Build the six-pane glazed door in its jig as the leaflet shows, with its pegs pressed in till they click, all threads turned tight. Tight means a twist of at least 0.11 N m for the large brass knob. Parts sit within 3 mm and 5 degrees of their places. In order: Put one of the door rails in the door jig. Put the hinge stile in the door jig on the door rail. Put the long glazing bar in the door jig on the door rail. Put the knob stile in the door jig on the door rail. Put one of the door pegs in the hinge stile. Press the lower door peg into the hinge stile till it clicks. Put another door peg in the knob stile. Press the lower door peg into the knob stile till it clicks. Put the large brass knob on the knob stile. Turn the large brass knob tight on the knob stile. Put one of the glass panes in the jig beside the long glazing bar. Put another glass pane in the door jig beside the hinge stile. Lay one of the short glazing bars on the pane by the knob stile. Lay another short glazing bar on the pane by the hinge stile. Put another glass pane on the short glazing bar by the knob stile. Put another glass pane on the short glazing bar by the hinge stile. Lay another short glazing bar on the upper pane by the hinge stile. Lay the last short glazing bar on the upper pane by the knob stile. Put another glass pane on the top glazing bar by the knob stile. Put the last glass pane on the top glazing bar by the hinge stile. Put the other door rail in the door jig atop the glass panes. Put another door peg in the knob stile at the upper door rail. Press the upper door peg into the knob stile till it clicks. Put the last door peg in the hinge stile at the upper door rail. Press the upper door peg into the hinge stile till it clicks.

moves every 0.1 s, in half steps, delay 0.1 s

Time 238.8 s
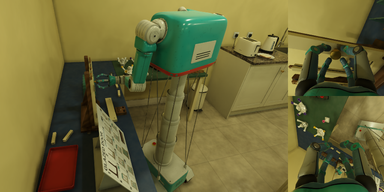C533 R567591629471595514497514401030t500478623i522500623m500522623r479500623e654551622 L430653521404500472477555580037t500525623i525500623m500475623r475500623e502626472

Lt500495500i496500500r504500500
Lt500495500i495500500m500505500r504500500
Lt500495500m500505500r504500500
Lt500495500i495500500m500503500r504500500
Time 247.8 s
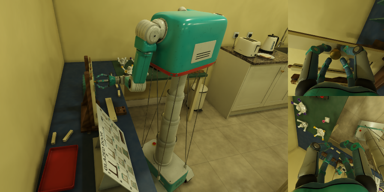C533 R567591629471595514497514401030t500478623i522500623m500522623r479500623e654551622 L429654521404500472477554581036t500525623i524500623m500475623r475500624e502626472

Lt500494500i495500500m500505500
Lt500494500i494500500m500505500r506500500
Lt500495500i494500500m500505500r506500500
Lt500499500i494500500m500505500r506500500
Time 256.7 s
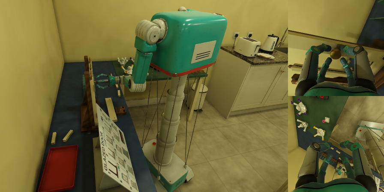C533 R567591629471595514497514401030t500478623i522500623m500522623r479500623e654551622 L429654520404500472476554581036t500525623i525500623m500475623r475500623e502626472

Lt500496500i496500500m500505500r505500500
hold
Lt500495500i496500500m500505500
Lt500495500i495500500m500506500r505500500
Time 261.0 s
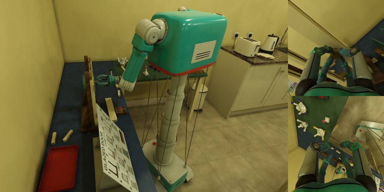C533 R567591629471595514497514401030t500478623i522500623m500522623r479500623e654551622 L429654521404500472472512595021t500516622i518500622m500482623r484500622e488623470

Li470499480m502532478r527499482
Li470499480m502532478r527499482
Lt500489495i483499492m501518492r515499493
Lt500499500i499500500m500501500r501500500
Lt500502500i501500500m500499500r499500500
Lt500503500i502500500m500498500r498500500
Lt500503499i503500499m500497499r497500499
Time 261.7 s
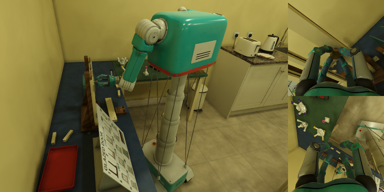C533 R567591629471595514497514401030t500478623i522500623m500522623r479500623e654551622 L429654521404500472472512595025t500519623i520500623m500480624r482500623e488623470

Lt500505500i505500500m500495500r494500500
Li505500500m500495499r494500500
Lt500504501i503500501m500497500
Li501500500
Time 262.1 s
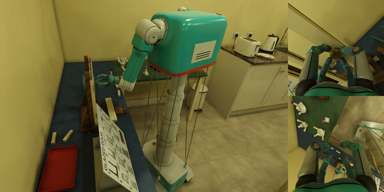C533 R567591629471595514497514401030t500478623i522500623m500522623r479500623e654551622 L429654521404500472472512595034t500523623i525500623m500475623r477500623e488623470

hold
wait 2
L501498498522500504500
L500498500563500516500
L500498500591500526500
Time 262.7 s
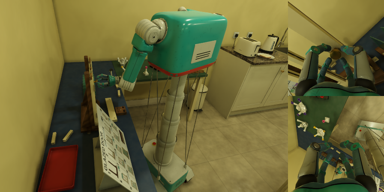C533 R567591629471595514497514401030t500478623i522500623m500522623r479500623e654551622 L429654520404501472472499596036t500525623i525500623m500475623r475500623e489623470

L500498500599500529500
L501498498601500530500
L501498498602500529500
L500496500602500529500
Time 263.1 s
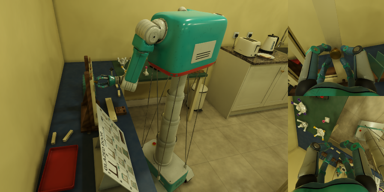C533 R567591629471595514497514401030t500478623i522500623m500522623r479500623e654551622 L429654521404500472480430569036t500525623i525500623m500475623r475500623e491624470

L500496500602500529500
L500498500602500529500
L502498501603500530500
L501496498602500529500
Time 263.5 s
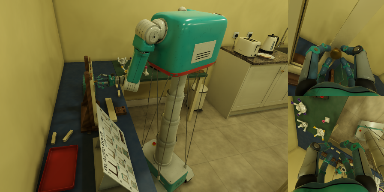C533 R567591629471595514497514401030t500478623i522500623m500522623r479500623e654551622 L429654521404501472499400500036t500525623i525500623m500475623r475500623e494625470

L501496498602500529500
L501498498602500529500
L500498500602500529500
L500498500602500529500
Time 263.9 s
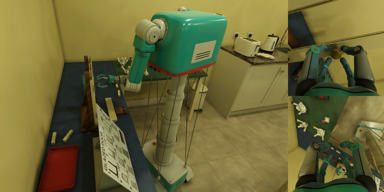C533 R567591629471595514497514401030t500478623i522500623m500522623r479500623e654551622 L429654521404500472519429432036t500525623i525500623m500475623r475500623e496625470

L501496498602500529500
L501496498602500529500
L501496498602500529500
L501498498602500529500
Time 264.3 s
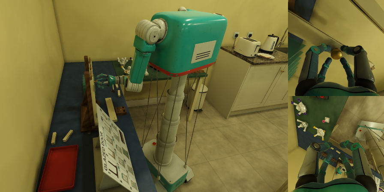C533 R567591629471595514497514401030t500478623i522500623m500522623r479500623e654551622 L429653521404500472527490404036t500525623i525500623m500475623r475500623e498625471

L501498498602500529500
L501498498602500529500
L501496498602500529500
L501496498602500529500
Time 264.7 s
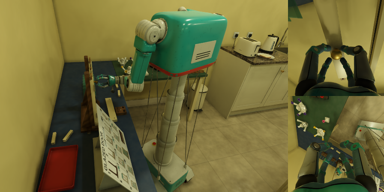C533 R567591629471595514497514401030t500478623i522500623m500522623r479500623e654551622 L429653521404500472521563426036t500525623i525500623m500475623r475500623e499625471

L501498498602500529500
L501498498580500522500
L500498500540500511500
hold
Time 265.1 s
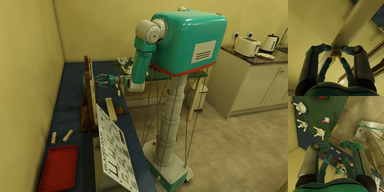C533 R567591629471595514497514401030t500478623i522500623m500522623r479500623e654551622 L429653520404500472505599485036t500525623i525500623m500475623r475500623e501626471

hold
Lt500494500i495500500m500506500r504500501
hold
Lt500494500r504500500
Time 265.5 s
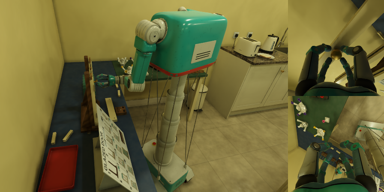C533 R567591629471595514497514401030t500478623i522500623m500522623r479500623e654551622 L429653521404500472504599489029t500521623i522500623m500478624r477500623e501626471

Lt500494500i495500500m500506500r506500500
Lt500499500i495500500m500506500r506500500
Li495500500m500501499r501500499
Lt500500499i497500500r500500499
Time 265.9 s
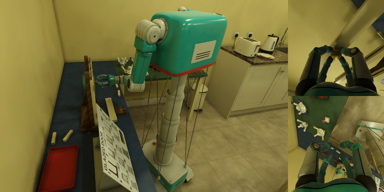C533 R567591629471595514497514401030t500478623i522500623m500522623r479500623e654551622 L429653521404500472504599489025t500520624i518500624m500480624r479500624e501626471

L500498497t500488495i488500494m500514493r514500493
Lt500480490i478500487m500525486r526500486
Li478500487m500525487
hold
L498496499
L498496499477500494500
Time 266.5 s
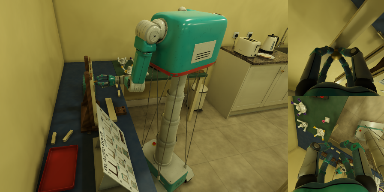C533 R567591629471595514497514401030t500478623i522500623m500522623r479500623e654551622 L429653520404500472504599489021t500517623i516500623m500482623r481500623e501626471

L498496499435500482500
L498496499407500473500
L498496499398500471500t500482490i478500487m499525486r525500486
L500496500398500471500t500480488i475500484m499528483r528500483e486498499
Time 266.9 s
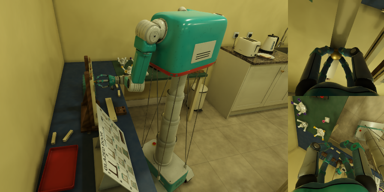C533 R567591629471595514497514401030t500478623i522500623m500522623r479500623e654551622 L429653520404501472517580443021t500517623i517500623m500482623r481500623e500626471

L500496500397500470500t500478487i473500482m499531481r531500481
L500498500395500471500t500479488i474500483m499529482r529500483
L500498500394502470500t500483491i479500488m499524487r524500487
L500496500395500469500m499524487
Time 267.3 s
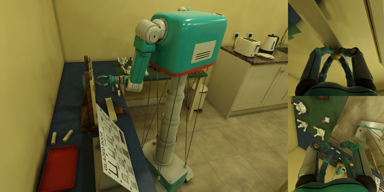C533 R567591629471595514497514401030t500478623i522500623m500522623r479500623e654551622 L429654521404500472528502404021t500517623i516500622m500482623r481500623e497625471

L498496499397500470500m499524487
L498498499395500471500m499524486
L498498499394500470500i478500487m499526486r525500486
L498498499397500470500t500480489i475500484m499528483r528500483
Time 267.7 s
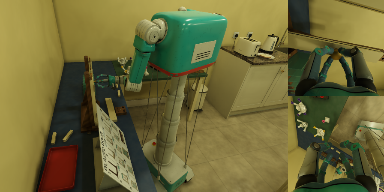C533 R567591629471595514497514401030t500478623i522500623m500522623r479500623e654551622 L429653521404500472520430431021t500517623i516500622m500482623r481500623e496625471

L500500497394500470500t500478487i473500481m499531480r530500481
L498502496392500469500i472500481m499534477r532500479
L498502496392500469500m499533477
L497504495416500475500i474500483m499534477
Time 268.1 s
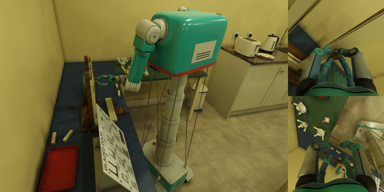C533 R567591629471595514497514401030t500478623i522500623m500522623r479500623e654551622 L429653521404500473503401490020t500515623i514500621m500482623r481500623e495625470

L497504495457498487500m499533478
L495504496484498495500i476499484m498533478r532499479
Li477499485m498532479r533499479
Li477499485m498532478r534499478
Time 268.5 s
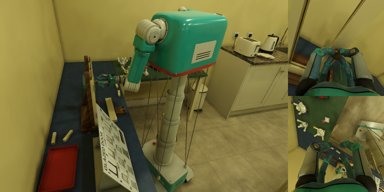C533 R567591629471595514497514401030t500478623i522500623m500522623r479500623e654551622 L429653521404500472495402518019t500515623i513500621m500483623r480500623e494624470

L495504496497500498500t500489494i488500493m499518491r519499491
Lt500499500i499500500m500501500r501500500
Lt500502500i501500500m500499500r499500500
Lt500502500i503500500m500497500r498500500
Lt500503499i504500500m500496500r498500499
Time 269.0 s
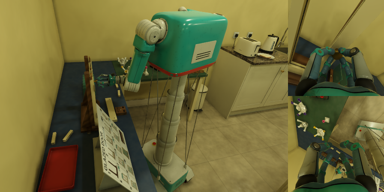C533 R567591629471595514497514401030t500478623i522500623m500522623r479500623e654551622 L430653521404500473495402518022t500518623i514500621m500482623r477500624e494625470

Lt500506499i508500501m500493500r495500499
Lt500506499i510500501r496500499
Lt500506500i508500502m500496500r499500500
Lt500502500
